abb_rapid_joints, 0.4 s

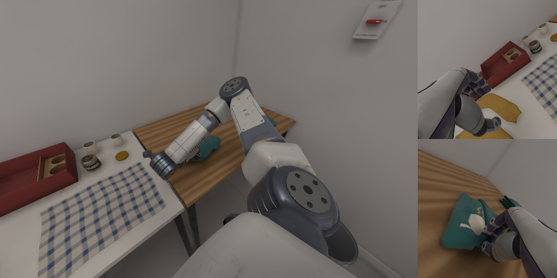R joints 101 49 -128 126 50 -115 152, 447 -367 44, 11 -37 -92, 25 -89 39, 0, tips 16 44 122, 22 59 126, 4 57 124, -13 52 121, -28 54 110. L joints 75 75 -48 131 72 -74 41, 488 260 262, 25 -7 -97, -94 24 -26, 51, tips 15 -14 124, 21 -80 126, 4 -80 125, -13 -80 122, -27 -83 110. Torso joints 625. Base. Head -52 40. Camera 102 -67 527, 47 -60 -64, -79 -62 0
T_ROB_R: MoveAbsJ [101.2,49.4,-128.4,125.5,49.9,-115.1,151.9], vmax, fine, tool0;
T_ROB_R: g_MoveTo 0.0;
T_ROB_R: Set_thumb [15.5,44.1,122.5];
T_ROB_R: Set_index [22.1,58.5,125.5];
T_ROB_R: Set_middle [4.5,56.7,124.3];
T_ROB_R: Set_ring [-12.8,52.4,121.5];
T_ROB_R: Set_little [-27.8,54.2,109.6];
T_ROB_L: MoveAbsJ [75.3,74.8,-48.1,130.8,71.6,-73.5,41.3], vmax, fine, tool0;
T_ROB_L: g_MoveTo 51.4;
T_ROB_L: Set_thumb [15.3,-13.7,124.3];
T_ROB_L: Set_index [21.2,-80.0,125.6];
T_ROB_L: Set_middle [3.7,-80.4,125.3];
T_ROB_L: Set_ring [-12.5,-80.4,121.5];
T_ROB_L: Set_little [-27.4,-82.9,109.5];
Set_torso [625.1];
Set_base [0.0,0.0,0.0];
Set_head [-52.0,39.9];

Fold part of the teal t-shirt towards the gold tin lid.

T_ROB_R: MoveAbsJ [102.2,42.5,-132.2,125.4,55.9,-115.1,160.0], vmax, fine, tool0;
T_ROB_R: Set_thumb [17.7,57.9,116.3];
T_ROB_R: Set_index [20.7,45.6,120.5];
T_ROB_R: Set_middle [4.6,52.8,122.5];
T_ROB_R: Set_ring [-12.8,52.0,121.4];
T_ROB_R: Set_little [-27.7,54.0,109.6];
T_ROB_L: MoveAbsJ [75.2,74.8,-48.1,130.8,71.5,-73.4,41.3], vmax, fine, tool0;
T_ROB_L: g_MoveTo 51.7;
T_ROB_L: Set_thumb [15.4,-13.5,124.3];
T_ROB_L: Set_index [21.1,-79.7,125.7];
T_ROB_L: Set_middle [4.1,-80.0,125.3];
T_ROB_L: Set_ring [-12.5,-80.2,121.6];
T_ROB_L: Set_little [-27.6,-82.2,109.5];
Set_head [-51.9,39.9];
